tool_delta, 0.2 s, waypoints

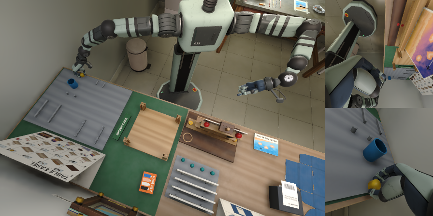R -553 939 689, 1 100 0, -91 1 -41, 19, tips 12 22 104, 20 54 105, 5 54 105, -8 34 55. L 403 655 383, -93 6 -37, 15 -84 -52, 0, tips 18 -37 68, 14 -40 105, 5 -37 63, -8 -34 56. Base. Camera 962, 3 91 42, 100 -3 0

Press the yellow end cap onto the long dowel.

R500500500500500500484t502519494i499492497m499491497r500500498 L500500500500500500500t500500500i500500500m500500500r500500501 B500500500
